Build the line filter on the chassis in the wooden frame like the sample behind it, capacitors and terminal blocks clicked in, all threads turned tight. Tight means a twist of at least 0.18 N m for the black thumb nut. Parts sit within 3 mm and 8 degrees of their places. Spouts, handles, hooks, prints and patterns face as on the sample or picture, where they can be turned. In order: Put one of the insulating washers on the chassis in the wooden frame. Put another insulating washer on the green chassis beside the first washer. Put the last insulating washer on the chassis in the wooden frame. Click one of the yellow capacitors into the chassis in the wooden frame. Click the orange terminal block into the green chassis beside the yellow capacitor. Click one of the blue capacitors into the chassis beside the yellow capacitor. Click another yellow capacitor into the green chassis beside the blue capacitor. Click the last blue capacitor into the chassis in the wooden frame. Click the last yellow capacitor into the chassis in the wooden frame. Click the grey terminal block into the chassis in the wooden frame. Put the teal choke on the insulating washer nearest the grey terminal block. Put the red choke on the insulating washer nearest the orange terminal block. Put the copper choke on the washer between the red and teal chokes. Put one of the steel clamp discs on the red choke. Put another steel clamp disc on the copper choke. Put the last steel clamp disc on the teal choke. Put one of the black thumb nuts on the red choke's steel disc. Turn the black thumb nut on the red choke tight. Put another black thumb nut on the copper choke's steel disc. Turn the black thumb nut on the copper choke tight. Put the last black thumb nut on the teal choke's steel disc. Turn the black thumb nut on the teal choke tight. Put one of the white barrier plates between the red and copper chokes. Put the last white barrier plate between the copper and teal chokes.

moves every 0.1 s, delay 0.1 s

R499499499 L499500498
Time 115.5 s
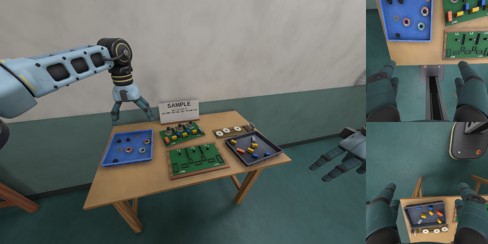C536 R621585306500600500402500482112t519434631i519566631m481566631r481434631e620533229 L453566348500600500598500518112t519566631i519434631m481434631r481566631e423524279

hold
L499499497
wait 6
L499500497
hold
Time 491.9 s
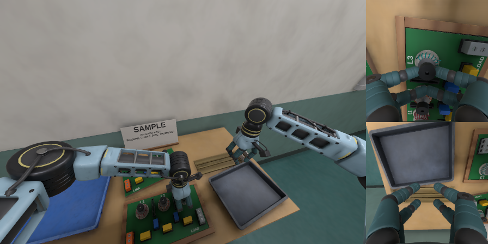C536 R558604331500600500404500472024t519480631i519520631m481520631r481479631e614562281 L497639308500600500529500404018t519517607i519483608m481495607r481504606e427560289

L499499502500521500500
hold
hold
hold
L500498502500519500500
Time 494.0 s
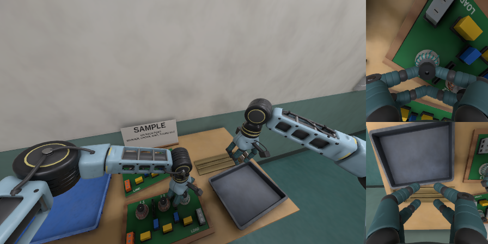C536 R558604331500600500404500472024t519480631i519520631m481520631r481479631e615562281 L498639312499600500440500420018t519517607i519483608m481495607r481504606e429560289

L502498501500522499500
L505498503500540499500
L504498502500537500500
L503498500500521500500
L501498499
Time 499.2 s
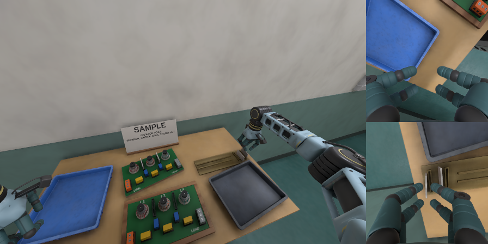C536 R591630371500600500401500486013t519485631i519514631m481514631r481486631e601571295 L400604278500600500571500429030t519523609i519477609m481477609r481523609e375560206

hold
R500499498 L500499499
hold
hold
R501506498
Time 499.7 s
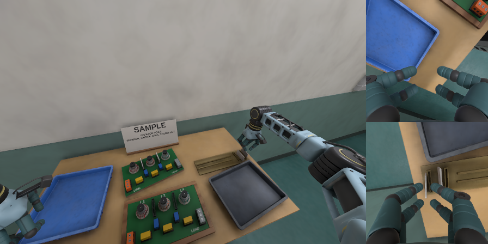C536 R591629371500600500401500486013t519485631i519514631m481514631r481486631e601571295 L400604278500600500571500429030t519523609i519477609m481477609r481523609e374560206

R502512498 L500500499
R502516497
R502516497
R501513498
R501510498
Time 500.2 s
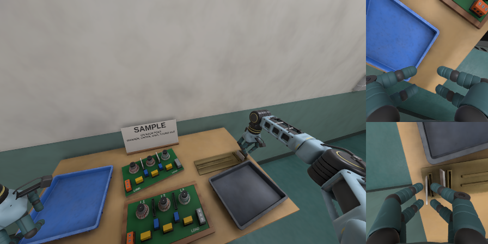C536 R591635370500600500401500486013t519485631i519514631m481514631r481486631e601572294 L400604278500600500571500429030t519523609i519477609m481477609r481523609e374560206

R500506499
R500504499
hold
hold
hold
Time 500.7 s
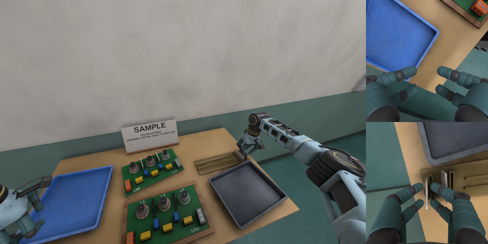C536 R591638370500600500401500486013t519485631i519514631m481514631r481486631e601574294 L400604278500600500571500429030t519523609i519477609m481477609r481523609e374560206

Rt500505500i500496500m500496500r500505500
hold
Rt500505500i500495500m500496500r500505500
Rt500505500i500495500m500496500r500505500
Rt500505500i500496500m500496500r500505500
Rt500501500i500500501m500495500r500505500
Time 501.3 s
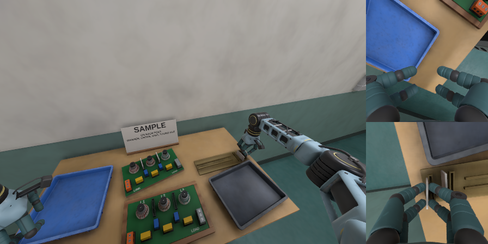C536 R591638370500600500401500486002t519492631i519510631m481509631r481491631e601574294 L400604278500600500571500429030t519523609i519477609m481477609r481523609e374560206

Rt500507497i500489495m500489495r500511495
Rt500514492i500477487m500478487r500522487
Rt500520488i500469480m500470480r500530479
Ri500471481r500529480
Rm500472481
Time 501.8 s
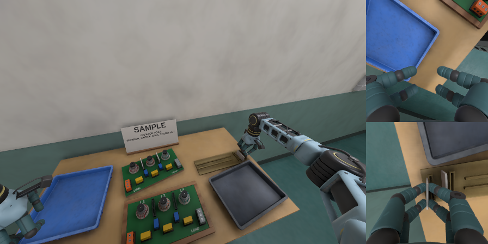C536 R591638370500600500401500486000t519494630i519508631m481507631r481494631e601574294 L400604278500600500571500429030t519523609i519477609m481477609r481523609e374560206

Rr500528481
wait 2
R500492499
R500483499
R500470499
R499460498e505484500
R495462496
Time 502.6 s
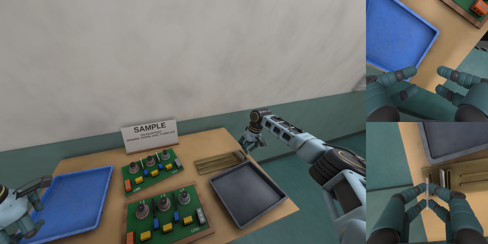C536 R591631370500600500401500486000t519494630i519508631m481507631r481494631e602572294 L400604278500600500571500429030t519523609i519477609m481477609r481523609e374560206

R488470492500499500500
R477483485
R465492479500499500500
R455498473500498500500
R448500469
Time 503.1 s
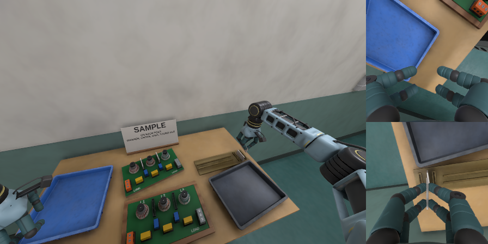C536 R582621365500600501401501485000t519494630i519508631m481507631r481494631e605568292 L400604278500600500571500429030t519523609i519477609m481477609r481523609e374560206

R445500466499498501500
R443500466499498501500
R444500466499498501500t500517490
R443500466499498501500e491503508
R444500466499498501500
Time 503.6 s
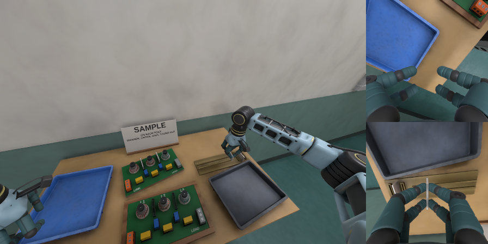C536 R558621351501600501402501482000t519494630i519508631m481507631r481494631e606570291 L400604278500600500571500429030t519523609i519477609m481477609r481523609e375560206

R444500466499498501500
R444500466499498501500
R443501466500498501500
R444500467500498501500
R444500467
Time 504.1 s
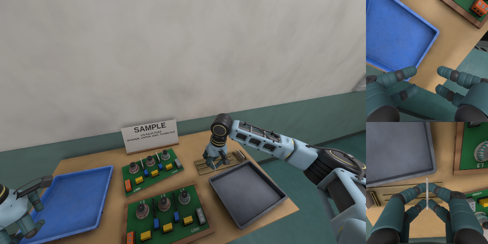C536 R533622336500600501402501479000t519494630i519508630m481507631r481494631e599573296 L400604278500600500571500429030t519523609i519477609m481477609r481523609e375560206

R445500467499498500500
R445500467e462507519
R445500466500498500500
R445499467500498501500
R445499466500497501500
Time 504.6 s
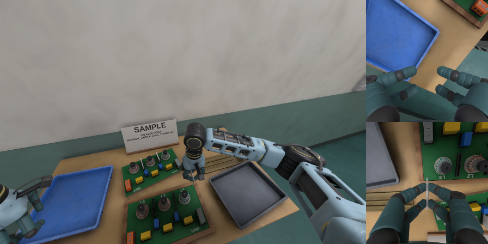C536 R508622322501600500403501476000t519494630i519508630m481507631r481494631e584577304 L400604278500600500571500429030t519523609i519477609m481477609r481523609e375560206

R446499467
R446500467500498501500
R446500467500498501500
R449504469
R455509472500498501500
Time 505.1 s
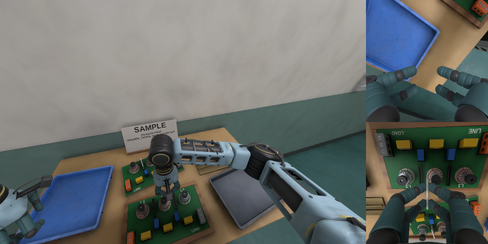C536 R484622308501600500404501473000t519494630i519508630m481507631r481494631e561579309 L400604278500600500571500429030t519523609i519477609m481477609r481523609e375560206

R466519479
R478526486
R489525493
R497519497
hold
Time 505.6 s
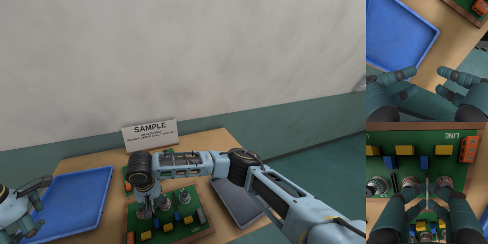C536 R471630301501600500404501472000t519494630i519508630m481507631r481494631e547583307 L401604278500600500571500429030t519523609i519477609m481477609r481523609e375560207

R502504499
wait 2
R501500500
hold
R501501500
R501501500
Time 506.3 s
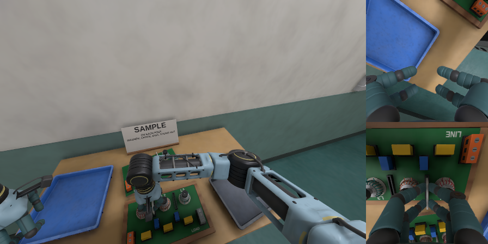C536 R471632301500600500404500472000t519494630i519508630m481507631r481494631e547584306 L401604278500600500571500429030t519523609i519477609m481477609r481523609e375560206

R501502500t500517491m500471480r500528480
R501503500
R501504500
R501505499
R501506499
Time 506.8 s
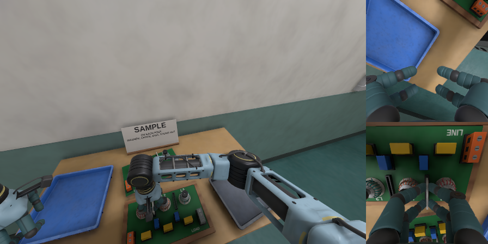C536 R471634301500600500404500472000t519494630i519508630m481507630r481494631e547585306 L401604278500600500571500429030t519523609i519477609m481477609r481523609e375560206

R502506499
R502506500
R501505500
hold
hold
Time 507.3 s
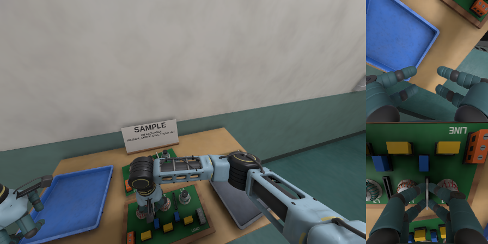C536 R471637301500600500404500472000t519494630i519507630m481507630r481494631e548586306 L401604278500600500571500429030t519523609i519477609m481477609r481523609e375560207

hold
Rt500509496i500485492m500485492r500516492
Rt499500500i500501500m500501500r500500501
Rt500498500i500502500m500502500r500498500
Rt500496500i500503500m500503500r500497500
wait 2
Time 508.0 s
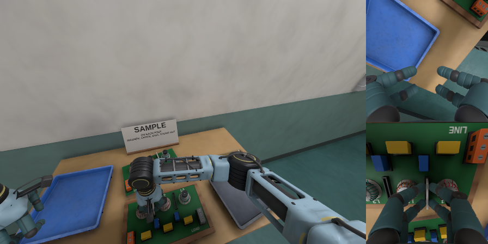C536 R471637301500600500404500472004t519491630i519511631m481510631r481491631e547586306 L400604278500600500571500429030t519523609i519477609m481477609r481523609e375560207

Rr500498500
Rt500499500m500501500r500498500
Rt500497500i500502500m500503500r500496500
Rr500497500
Ri500502500
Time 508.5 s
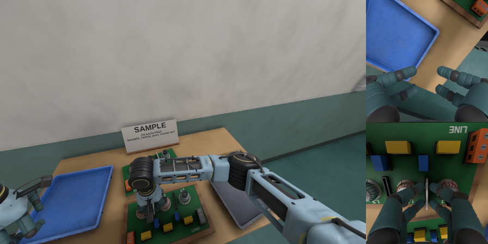C536 R471637301500600500404500472008t519488631i519512631m481512631r481487631e547586305 L401604278500600500571500429030t519523609i519477609m481477609r481523609e375560206

hold
R501497499
R501493499
R501485499e499491504
R501476499
R504474501t500499500i500501500m500501500r500499500
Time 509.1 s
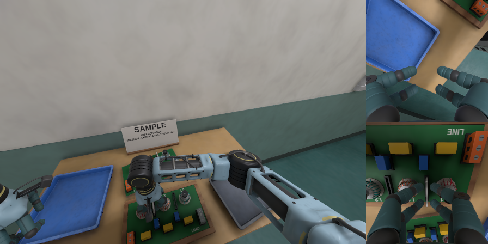C536 R471633301500600500404500472011t519486631i519514631m481514631r481486631e547585306 L401604278500600500571500429030t519523609i519477609m481477609r481523609e375560206

R509478504
R519485510
R532492517
R543497523
R551499528
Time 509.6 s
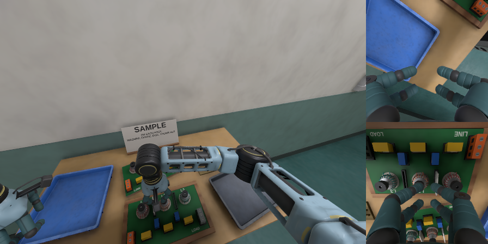C536 R479626305500600500404500472013t519486631i519514631m481515631r481485631e553581308 L401604278500600500571500429030t519523609i519477609m481477609r481523609e375560207

R556500530
R557500531
R557500531
R557499532
R557499532
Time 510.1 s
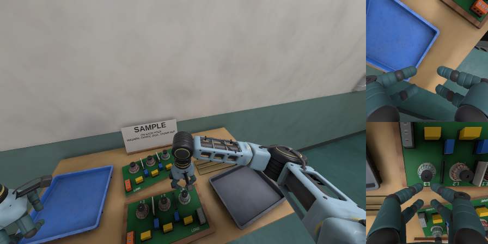C536 R503626319500600500404500472013t519485631i519514631m481515631r481485631e576579306 L400604278500600500571500429030t519523609i519477609m481477609r481523609e375560206

R558500532
R558500531e539487483
R558500531
R557499531
R557499532
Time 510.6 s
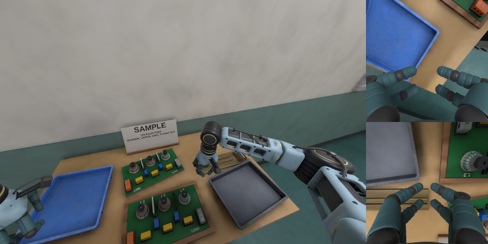C536 R528626333500600500404500472013t519485631i519514631m481515631r481485631e595575299 L400604278500600500571500429030t519523609i519477609m481477609r481523609e375560206

R557499532
R557500531
R557500531
R557500531
R557500531
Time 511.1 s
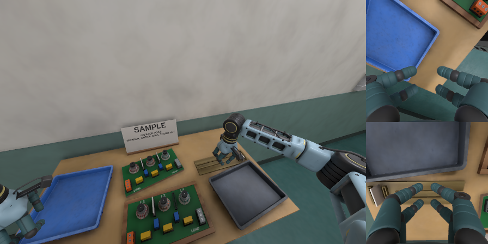C536 R553626348500600500404499472013t519485631i519514631m481515631r481485631e605571292 L400604278500600500571500429030t519523609i519477609m481477609r481523609e375560206

R556499531
R554501531
R550504529
R542507523
R530508516
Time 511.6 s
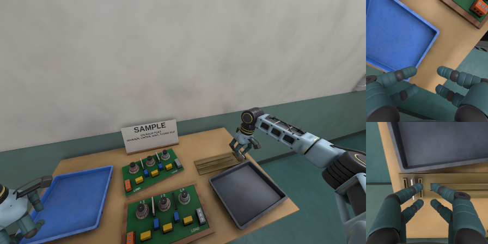C536 R577627361499600499404499472013t519485631i519514631m481515631r481485631e606570290 L400604278500600500571500429030t519523609i519477609m481477609r481523609e374560206

R518507509
hold
R502501501
hold
hold
R499506500e499498501
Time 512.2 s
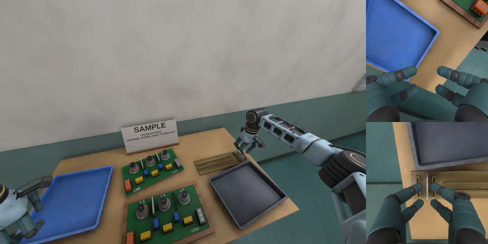C536 R584629365500600500404500472013t519485631i519514631m481515631r481485631e605571291 L400604278500600500571500429030t519523609i519477609m481477609r481523609e375560206

R499513500
R499517500
R499516499
R500513499
R500510499
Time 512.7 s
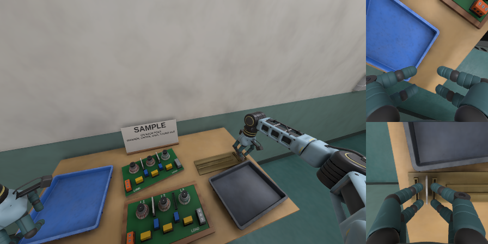C536 R583635365500600500404500472013t519485631i519514631m481515631r481485631e604571292 L400604278500600500571500429030t519523609i519477609m481477609r481523609e374560206

R500507499
R500504499
R500502499
hold
hold
